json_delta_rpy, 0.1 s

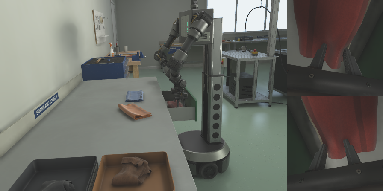R 186 -75 651, 1 0 -100, 99 -10 1, 38. L 204 97 650, 2 -1 -100, -100 10 -2, 38. Base. Camera 749 2006 1321, -11 -96 -27, -99 13 -5

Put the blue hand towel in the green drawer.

{"right": {"position": {"x": -2.0, "y": 0.0, "z": -0.2}, "rotation": {"roll": 0.0, "pitch": 0.2, "yaw": -0.1}, "grip": 0.44}, "left": {"position": {"x": -1.3, "y": -0.1, "z": -0.4}, "rotation": {"roll": 0.2, "pitch": 0.1, "yaw": -0.1}, "grip": 0.44}}
